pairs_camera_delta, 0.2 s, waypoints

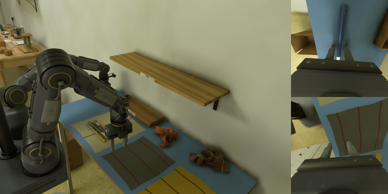R -121 221 964, -6 87 48, 85 -20 48, 50. L -302 -5 1583, -6 88 48, 63 40 -66, 29. Base. Camera 784, 6 -88 -48

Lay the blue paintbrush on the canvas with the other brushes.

R: position x=+0 y=+1 z=+0 rotation rx=+0.1 ry=+0.8 rz=+0.2 | L: position x=+0 y=+1 z=+1 rotation rx=+0.0 ry=+0.5 rz=+0.0 grip=-29 | base forward=+1 left=+0 turn_left=+0.0
